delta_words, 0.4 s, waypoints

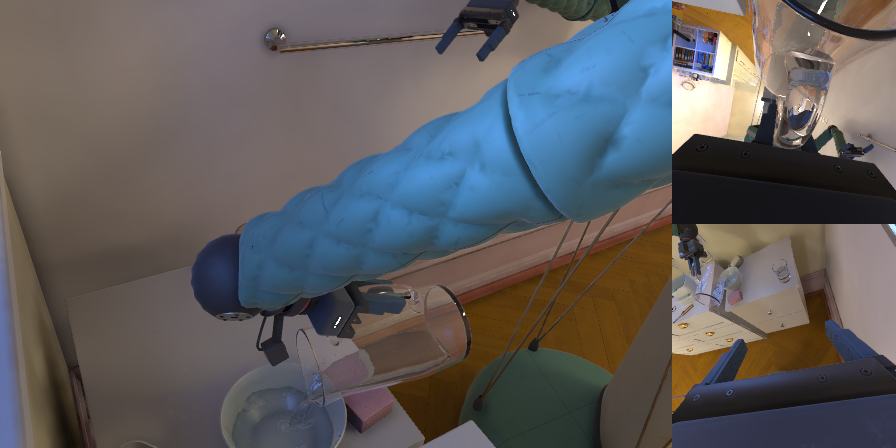R 287 308 1102, -57 66 -50, -52 18 83, 110. L 100 440 480, 84 40 36, -39 0 92, 21. Camera 684, 4 57 82, 100 -8 0

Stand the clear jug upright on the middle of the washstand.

R right 0 tipaway 0 L right 41 down 34 away 18 tipnear 7 tipleft 17 close 21
